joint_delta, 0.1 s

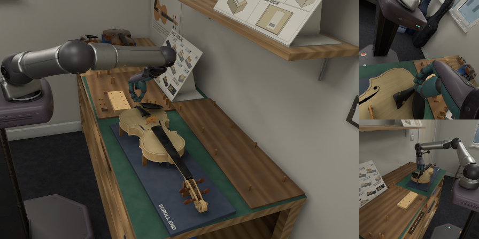R joints 57 68 75 80 -31 95 -115, 481 -84 168, 1 2 -100, -66 75 1, 0, tips 15 38 124, 23 53 125, 6 53 125, -10 41 61, -22 40 55. Torso joints 708. Base. Camera 150 -1195 775, 37 77 -52, 92 -39 8

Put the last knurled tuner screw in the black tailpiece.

R464513487452447583387499t500503499i499499499m500498499r500500501l500500501 B500500500
